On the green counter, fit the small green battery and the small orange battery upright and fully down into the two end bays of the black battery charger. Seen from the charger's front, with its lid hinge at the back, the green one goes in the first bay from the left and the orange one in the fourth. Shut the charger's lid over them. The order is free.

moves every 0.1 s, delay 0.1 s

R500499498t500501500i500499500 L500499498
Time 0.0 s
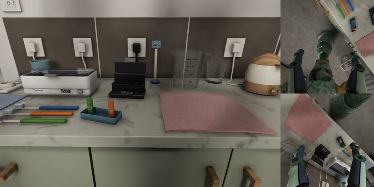C521 R519483326500600500428500431083t500451596i500549597e574455300 L450463288500600500572499570083t500550596i500451597e430432229

R496502498502503501500t500509500i500488500
R490507497505507502500t500512500
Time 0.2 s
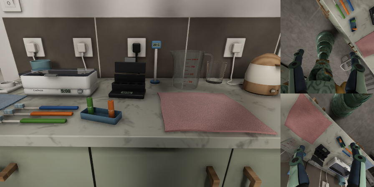C521 R518483326500600500427500431083t500452597i500548597e574455300 L450463288500600500572500570083t500550596i500451597e430432229

R484512496508511502500t500511499i500490499
R480515496509513503500t500508499i500490499
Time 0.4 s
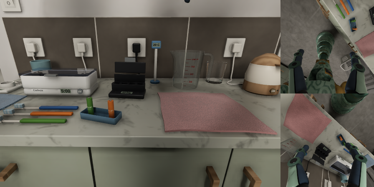C521 R516485326499600505423502436067t500461597i500538597e574454300 L450463288500600500572500570083t500550596i500451597e430432229

R478515496510514503500t500506500i500489500
R478515496510514503500t500505500i500489500
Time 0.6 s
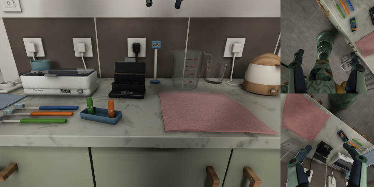C521 R511489326497599512417504445057t500466596i500533597e572452301 L450463288500600500572500570083t500550596i500451597e430432229

R478516496510514504500t500505500i500495500
R479517496510514504500t500506500i500496500
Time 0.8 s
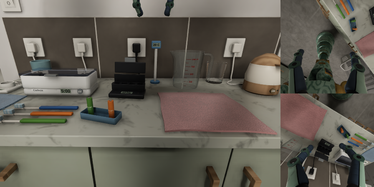C521 R506492325497598520411507455047t500469596i500526597e569448301 L450463288500600500572500570083t500550596i500451597e430432229

R479517496510514503500i500499500
R479518496510514503500t500504500i500485497
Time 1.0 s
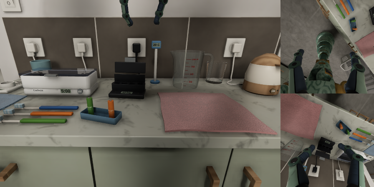C521 R501496325497596528407507465042t500472596i500525597e565445302 L450463288500600500572500570083t500550596i500451597e430432229

R479521496510514504500t500504500i500498500
R479523496510514504500t500512498i500485496
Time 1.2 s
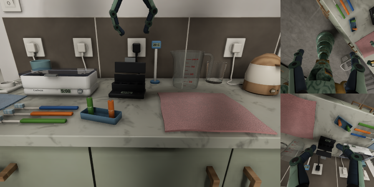C521 R498499325498594533404508473037t500474596i500522596e559440303 L450463288500600500572500570083t500550596i500451597e430432229

R480526496510514504500t500501500i500505501e456496513
R481530496509515504500i500506501e457510519
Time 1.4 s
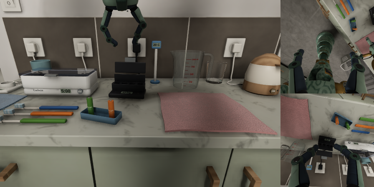C521 R492506324500591542401507486023t500481596i500514595e550437305 L450463288500600500572500570083t500550596i500451597e430432229

R482535497509514504500e458523524
R483538497509513504500e460534525
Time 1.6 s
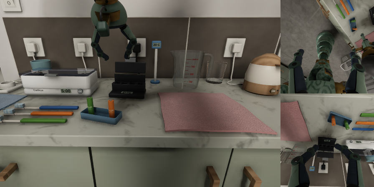C521 R489511324502588547400505495030t500478596i500519596e541438309 L450463288500600500572500570083t500550596i500451597e431432229

R486533496508511503500e466535520
R491524497506509502500e475526512
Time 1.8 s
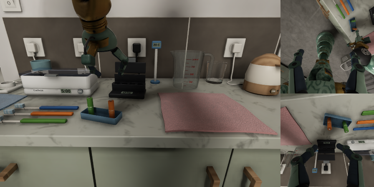C521 R484522324505584554400502507035t500476596i500522597e532445314 L450463288500600500572500570083t500550596i500451597e431432229

R496514498503505501500
R499505498501502501500
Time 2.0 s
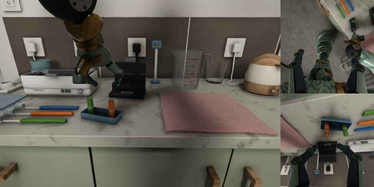C520 R480524329507582557401500512036t500476596i500523597e524449323 L448461293500600500571500570083t500550596i500451597e429430234

hold
hold
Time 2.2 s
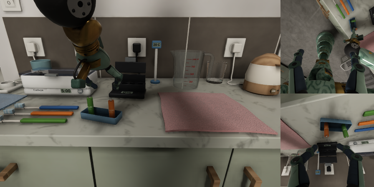C520 R480524329507582557401500513036t500476596i500523597e523450323 L448461293500600500571500570083t500550596i500451597e429430234

hold
R500499499
hold
R500498498
hold
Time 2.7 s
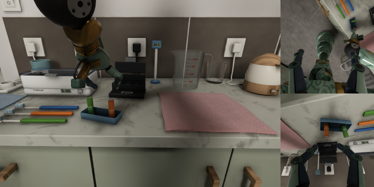C520 R480524329507582557401500513036t500476596i500523597e523450323 L448461293500600500571500570083t500550596i500451597e429430234

hold
R501499499500499500500t500501500i500499500
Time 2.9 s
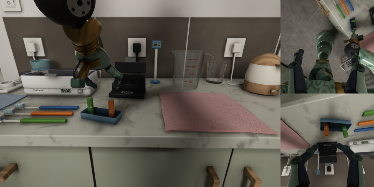C521 R483526323508582557401500514036t500476596i500523597e525452317 L450463288500600500572500570083t500550596i500451597e431432229

R502504501500495499500t500503500i500496500
R503509504501490499500t500506499i500491498
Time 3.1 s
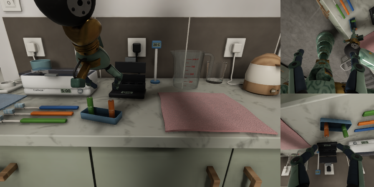C520 R480524329507582557401500512036t500476596i500523597e523450323 L448461293500600500571500570083t500550596i500451597e429430234

R504513506501486500500t500502500i500497500
R504516507500485500500t500506499i500492498
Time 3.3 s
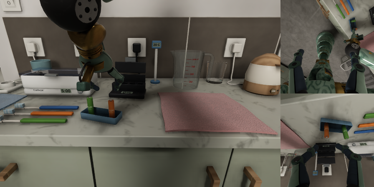C520 R481526330503582557400501505029t500479596i500519596e524451324 L448461293500600500571500570083t500550596i500451597e429430234

R503517508500488500500t500500501i500502501
R501516508500493500500i500503501
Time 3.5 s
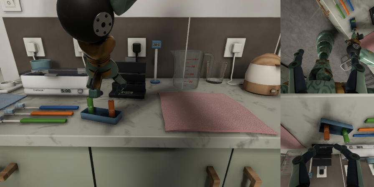C520 R481529331498582558400500496026t500480596i500517596e527453324 L448461293500600500571500570083t500550596i500451597e429430234

R500515507500497500500
R499512505t500499500
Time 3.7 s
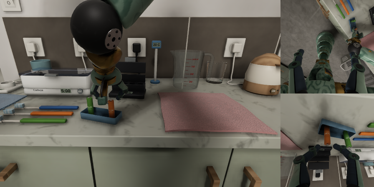C521 R484536328494582557401500488025t500481596i500517596e530457319 L450463288500600500572500570083t500550596i500451597e431432229

R500506502
hold
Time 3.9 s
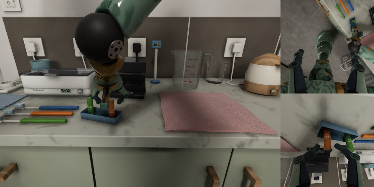C521 R484539330493582557401500488028t500481597i500519597e529459320 L450463288500600500572500570083t500550596i500451597e431432229

hold
R500499498t500505500i500495500
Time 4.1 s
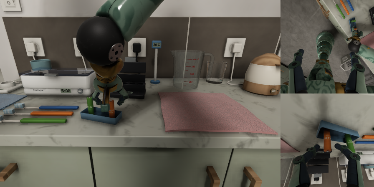C521 R484539330493582557401500488028t500480597i500519597e529460320 L450463288500600500572500570083t500550596i500451597e431432229

hold
Rt500505500i500495500
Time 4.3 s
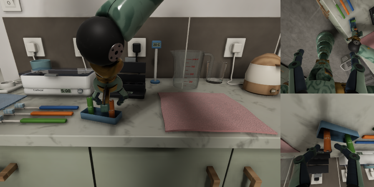C521 R484539330493582557401500488024t500483597i500517597e529460320 L450463288500600500572500570083t500550596i500451597e431432229

Rt500505500i500495500
Rt500505500i500495500
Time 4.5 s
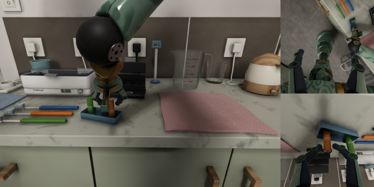C521 R484539330493582557401500488018t500486597i500514597e529460320 L450463288500600500572500570083t500550596i500451597e431432229

Rt500505500i500495500
Rt500504500i500495500
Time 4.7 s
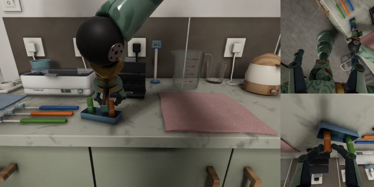C521 R484539330493582557401500488013t500489597i500512597e529460320 L450463288500600500572500570083t500550596i500451597e431432229

Rt500504498i500494497
Rt500506497i500490496
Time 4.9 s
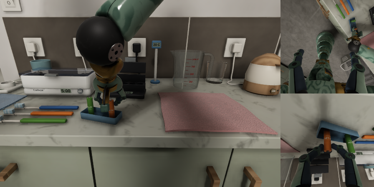C521 R484539330493582557401500488012t500489597i500512598e529460320 L450463288500600500572500570083t500550596i500451597e431432229

Ri500491496
Rt500508497i500490496
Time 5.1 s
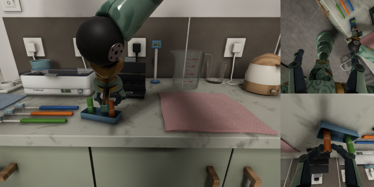C521 R484539330493582557401500488011t500490596i500511597e529460320 L450463288500600500572500570083t500550596i500451597e431432229

hold
hold
R500489499
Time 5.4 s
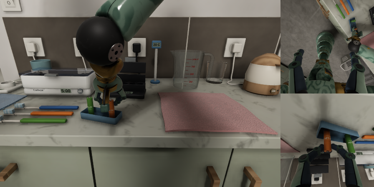C521 R484539330493582557401500488010t500490596i500511597e529460320 L450463288500600500572500570083t500550596i500451597e431432229

R501478500
R503470504
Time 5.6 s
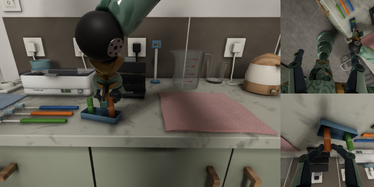C520 R481536335493582557401500487010t500490596i500511597e527456325 L448461293500600500571500570083t500550596i500451597e429430234

R505468511
R510478525
